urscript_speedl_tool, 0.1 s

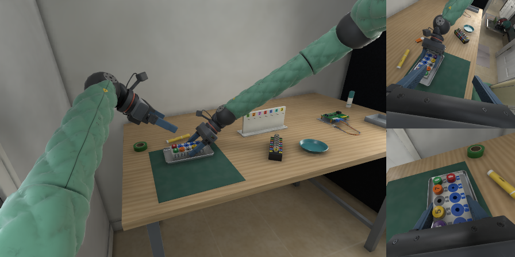R -43 447 755, -76 61 -21, -26 0 96, 70. L -102 255 606, 69 64 33, 44 0 -90, 110. Camera 470, -3 42 91, 100 6 0

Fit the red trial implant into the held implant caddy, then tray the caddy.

speedl(in_tool([-0.005, -0.002, 0.004, -0.01, -0.04, -0.02]), a=5) # right
rq_move(116) # right
speedl(in_tool([0.003, 0.002, 0.002, 0.00, 0.00, 0.00]), a=5) # left
rq_move(1) # left
